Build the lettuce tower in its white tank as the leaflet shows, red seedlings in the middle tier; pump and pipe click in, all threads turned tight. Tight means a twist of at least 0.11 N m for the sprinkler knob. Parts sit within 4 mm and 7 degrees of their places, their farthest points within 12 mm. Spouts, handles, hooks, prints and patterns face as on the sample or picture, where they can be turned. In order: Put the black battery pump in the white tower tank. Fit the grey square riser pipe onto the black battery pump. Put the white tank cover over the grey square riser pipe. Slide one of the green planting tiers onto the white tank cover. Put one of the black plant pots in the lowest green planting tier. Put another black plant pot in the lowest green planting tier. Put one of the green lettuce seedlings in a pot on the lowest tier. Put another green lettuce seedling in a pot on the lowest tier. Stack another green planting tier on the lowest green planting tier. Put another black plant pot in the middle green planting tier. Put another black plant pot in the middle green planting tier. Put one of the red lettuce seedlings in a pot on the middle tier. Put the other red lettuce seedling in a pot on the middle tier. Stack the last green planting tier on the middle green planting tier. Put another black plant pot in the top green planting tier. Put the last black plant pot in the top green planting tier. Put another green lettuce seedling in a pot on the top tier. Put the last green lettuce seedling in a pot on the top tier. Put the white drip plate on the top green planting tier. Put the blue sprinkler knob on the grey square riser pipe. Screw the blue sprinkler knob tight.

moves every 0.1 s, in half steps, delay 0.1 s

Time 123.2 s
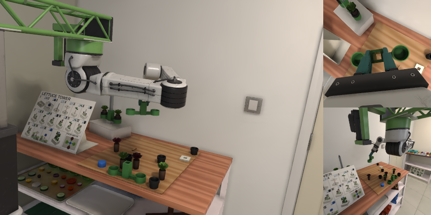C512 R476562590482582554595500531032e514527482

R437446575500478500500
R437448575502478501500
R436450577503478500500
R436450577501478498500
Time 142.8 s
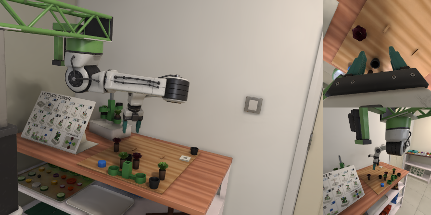C512 R467603563492598521593499538061e514527483

R506558416492504497500
R504560429494504498500
R502552455496504499500
R502538477
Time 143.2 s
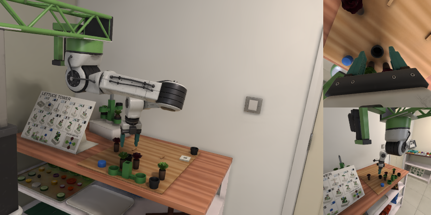C512 R468615548494598517594500535061e511532470

R500520493
hold
hold
hold
hold
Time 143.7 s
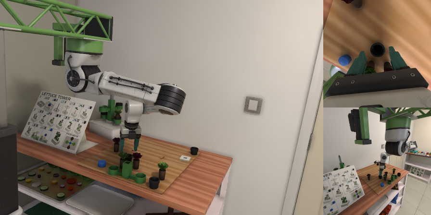C512 R468618547494598517594500535061e510533469

R500510500
R500522500
R499532502
R499536502
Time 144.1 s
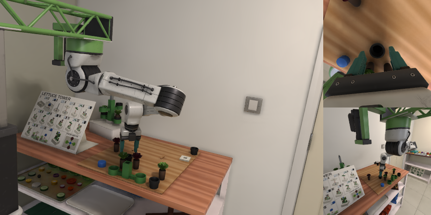C512 R468622547494598517594500535061e510536470

R500530500
R501522498
hold
hold
